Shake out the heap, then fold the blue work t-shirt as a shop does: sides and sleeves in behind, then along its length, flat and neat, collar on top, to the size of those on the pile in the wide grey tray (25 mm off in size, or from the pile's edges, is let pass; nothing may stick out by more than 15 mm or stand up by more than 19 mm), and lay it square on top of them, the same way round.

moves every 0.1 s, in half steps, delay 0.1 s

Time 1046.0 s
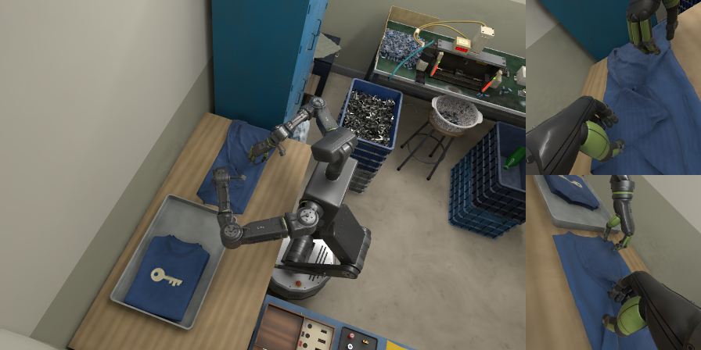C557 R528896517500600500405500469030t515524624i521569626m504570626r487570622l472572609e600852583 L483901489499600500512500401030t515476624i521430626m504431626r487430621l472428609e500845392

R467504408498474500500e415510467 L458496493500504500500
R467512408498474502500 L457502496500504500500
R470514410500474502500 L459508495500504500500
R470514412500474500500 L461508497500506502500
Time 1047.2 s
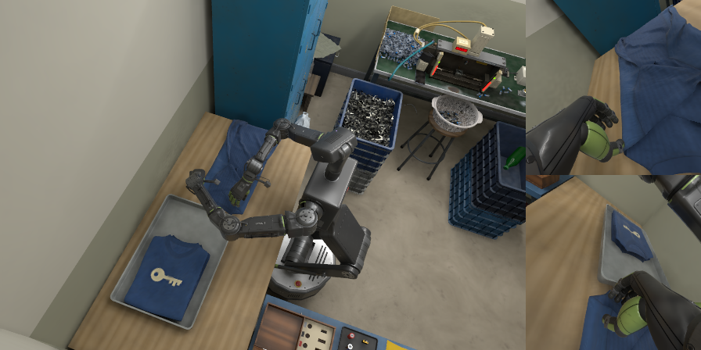C557 R508905460501600500437501422030t515524624i521569626m504570626r487570622l472572609e557859548 L455906486500600500503500400030t515476624i521430626m504431626r487430621l472428609e499850403

hold
L502496502
hold
hold
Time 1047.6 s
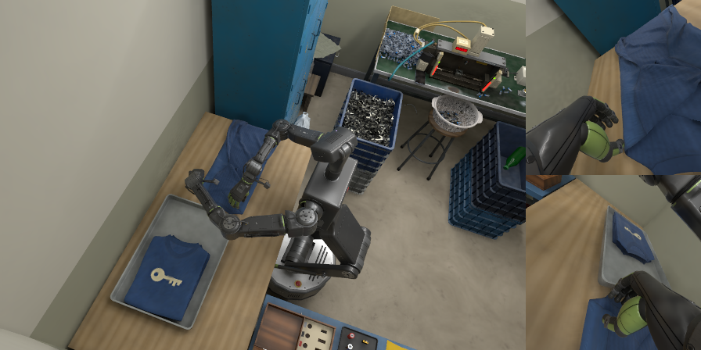C557 R508905461500600500437500423030t515524624i521569626m504570626r487570622l472572609e557859548 L455905487500600500503500400030t515476624i521430626m504431626r487430621l472428609e499850403

hold
hold
L504496501
R503498504 L505496503
R503498504
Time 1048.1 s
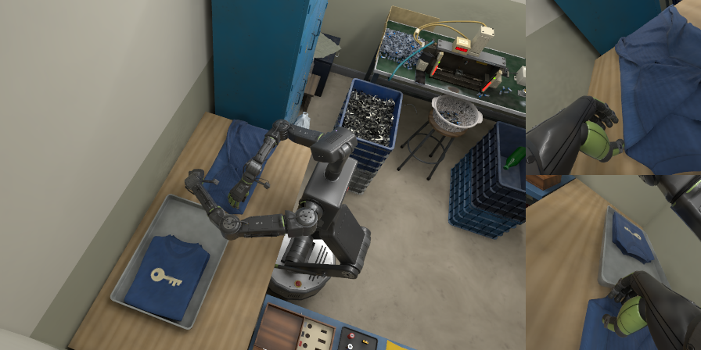C557 R508905461500600500437500423030t515524624i521569626m504570626r487570622l472572609e557859548 L456905487500600500503500400030t515476624i521430626m504431626r487430621l472428609e499850403

hold
hold
R506518501 L502518500
R510540500 L502538500
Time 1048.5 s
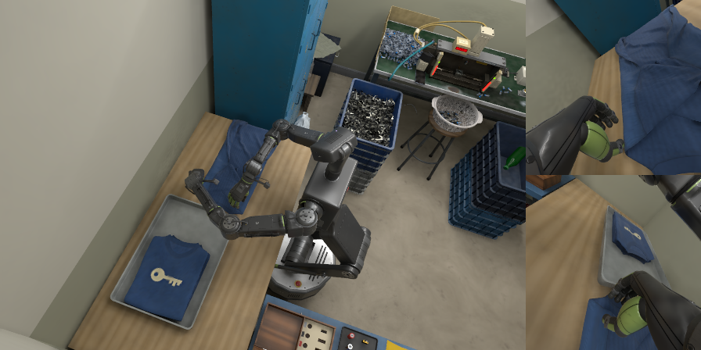C557 R508905461500600500437500423030t515524624i521569626m504570626r487570622l472572609e558860549 L455906487500600500503500400030t515476624i521430626m504431626r487430621l472428609e499851404

R510548500 L502548500
R508544501 L502542502
R506526501 L504524501
L504506501
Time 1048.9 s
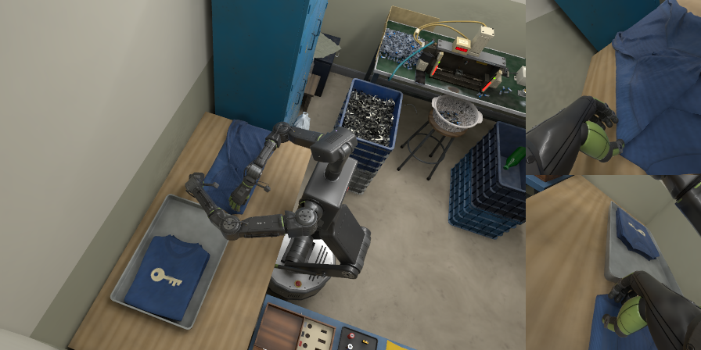C557 R510915461501600500437500423030t515524624i521569626m504570626r487570622l472572609e559865548 L455916487500600500503500400030t515476624i521430626m504431626r487430621l472428609e500856405

hold
hold
R502498502502498500500 L502498500498500500500
R502500500504498497500 L502500502496500501500
